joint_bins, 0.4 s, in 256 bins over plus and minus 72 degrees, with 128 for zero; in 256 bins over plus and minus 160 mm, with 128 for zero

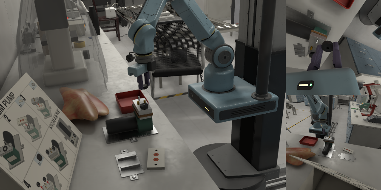R joints 2 32 46 98 -45 72 -95, 495 243 150, -1 0 -100, -80 -61 0, 28. Torso joints 399. Camera 754 1292 570, -21 -89 -40, -96 26 -8

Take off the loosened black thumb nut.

120 125 112 144 140 106 198 0 128
